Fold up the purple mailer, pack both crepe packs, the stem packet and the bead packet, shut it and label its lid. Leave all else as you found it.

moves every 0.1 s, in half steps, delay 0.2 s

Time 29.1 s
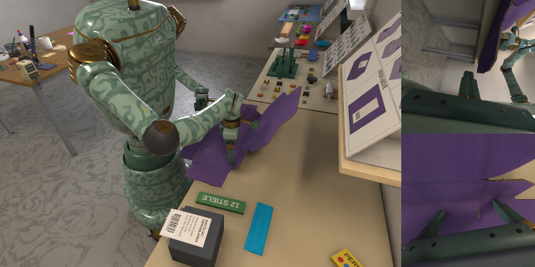C539 R518655409506600499478500402110e467589356 L495665472504515401493401485000e442620562

L492428502
L504424498
L522430490509510500500
L534442484519524497500
L544454476533530494500e655472539
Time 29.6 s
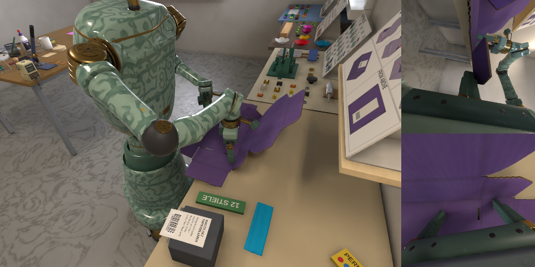C539 R518654409507600501478502403110e467589355 L497649470501519402492402481000e448614571

L548468471544530492500e672466518
L550480471550524491500e661470490
L552490474553518489500e636486465
L556504477558512485500e614504442
L556518477556506481500e599516426
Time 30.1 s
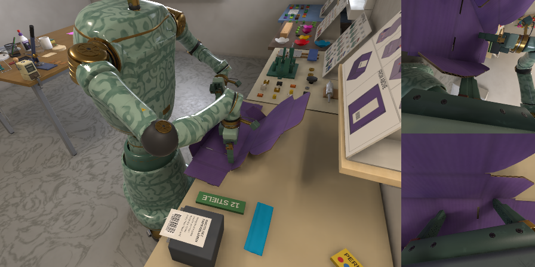C539 R518655409506600499477501403109e467589356 L509641464481557420477418447000e489607573

L549524480547502481500e576516427
L538524486536502487500e553512439
L523516492523500492500
hold
L496496502497500499500
